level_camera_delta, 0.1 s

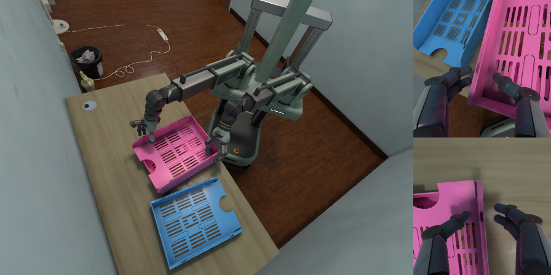R -172 794 445, -26 95 -16, -55 -1 83, 43, tips 0 -31 145, 12 29 146, -12 29 147. L 150 796 375, -24 78 -58, -70 27 66, 37, tips 0 28 146, 12 -27 147, -12 -27 146. Camera 894, 13 85 51, 99 -15 0

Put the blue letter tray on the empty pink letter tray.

R507476502500500500501t500500500i500500500m500501500 L511476506t500500500i500500500m500500500
